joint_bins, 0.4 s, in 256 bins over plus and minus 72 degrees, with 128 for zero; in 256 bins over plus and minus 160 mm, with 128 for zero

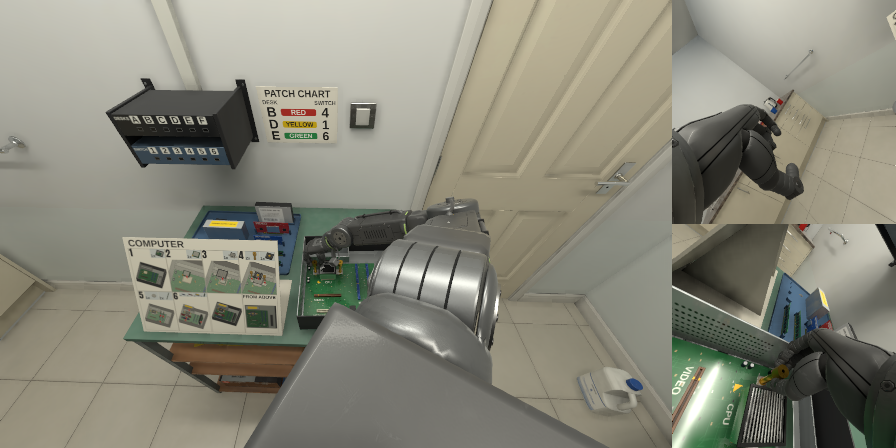R joints -17 65 -15 87 76 -21 -16, 396 -461 80, 1 2 -100, 98 18 1, 13, tips 13 27 104, 20 53 106, 5 52 106, -8 34 55, -18 33 50. L joints 13 53 -8 126 29 -64 27, 531 300 377, 41 8 -91, -90 15 -40, 28, tips 13 -11 91, 13 -67 92, 5 -36 62, -8 -34 55, -18 -33 50. Torso joints 921. Base. Head -60 46. Camera 93 -71 773, 35 -61 -72, -87 -50 0

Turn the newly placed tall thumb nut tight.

130 83 159 143 46 79 200 0 129 133 126 128 126 127 128 127 127 128 128 126 129 128 125 128 128 128 127 128 128 128 90 128 128 128 128 128 128 128 128 128 128 128 128 128 128 128 128 128 128 128 128 128
